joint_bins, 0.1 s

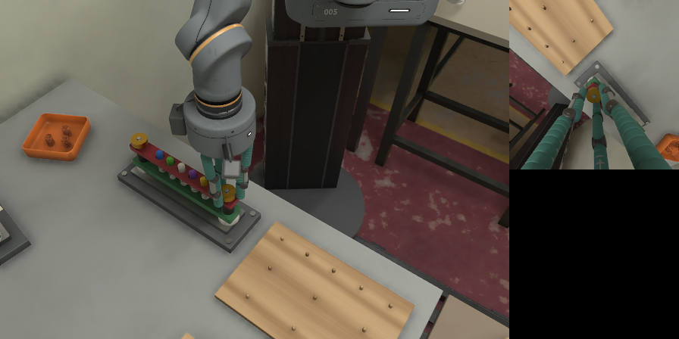R joints 1 41 38 118 -6 28 78, 465 -226 108, 0 0 -100, 79 -61 0, 30. Torso joints 841. Base. Camera 940 -192 737, -64 2 -77, 3 100 0

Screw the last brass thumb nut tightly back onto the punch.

128 128 128 128 128 128 128 89 128 128 128 128
